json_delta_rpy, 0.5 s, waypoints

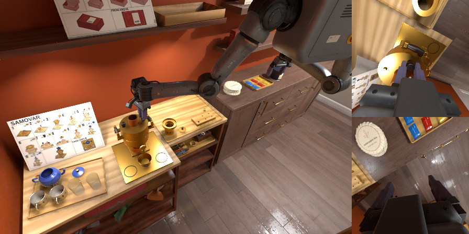R 367 -270 1108, 16 -1 -99, -7 -100 0, 94. L 218 712 1037, -1 2 -100, -88 -48 0, 23. Base. Camera -565 763 1732, 71 -22 -67, -28 -96 3

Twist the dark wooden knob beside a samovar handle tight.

{"right": {"position": {"x": -0.1, "y": -0.2, "z": 0.0}}, "left": {"position": {"x": -0.3, "y": -1.1, "z": -1.2}, "rotation": {"roll": -0.5, "pitch": 0.0, "yaw": 4.5}, "grip": 0.40}, "base": {"forward": 0.0, "left": -0.1, "turn_left": 0.0}}
